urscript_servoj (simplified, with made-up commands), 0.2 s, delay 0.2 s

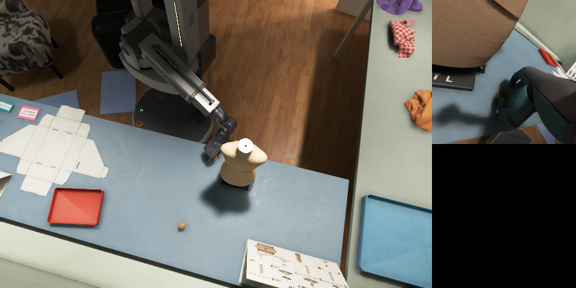R joints -80 72 82 -38 -77 104, 253 518 749, 1 0 -100, 98 -22 1, 0, tips 18 33 104, 19 63 105, 7 32 72, -8 29 65, -17 31 57. Torso joints 627. Base. Camera 635 755 2178, -29 -18 -94, -52 86 0
servoj([-1.3979, 1.2493, 0.082, -0.6690, -1.3405, 1.8069])
rq_move(255)
set_thumb([0.018, 0.033, 0.104])
set_index([0.019, 0.063, 0.105])
set_middle([0.007, 0.032, 0.072])
set_ring([-0.008, 0.029, 0.065])
set_little([-0.017, 0.031, 0.057])
set_torso([0.627])
set_base([0.000, 0.000, 0.0000])

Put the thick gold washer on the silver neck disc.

servoj([-1.4097, 1.3795, 0.059, -0.6596, -1.4219, 1.7172])
rq_move(254)
set_thumb([0.018, 0.039, 0.101])
set_index([0.019, 0.058, 0.102])
set_middle([0.007, 0.033, 0.070])
set_ring([-0.008, 0.029, 0.063])
set_little([-0.016, 0.031, 0.058])
set_base([0.000, 0.000, 0.0001])
